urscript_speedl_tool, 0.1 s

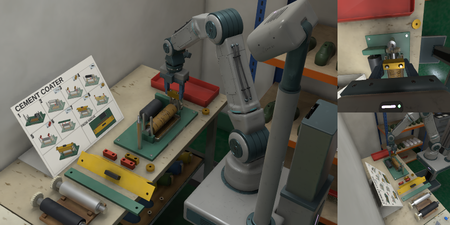R 28 1076 1483, 1 100 0, 84 -1 -54, 56. Base. Camera 1208, 0 62 78, 100 -1 0

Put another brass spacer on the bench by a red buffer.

speedl(in_tool([-0.006, 0.000, -0.149, 0.00, 0.00, 0.00]), a=5)
rq_move(140)
set_base([0.000, 0.000, 0.00])
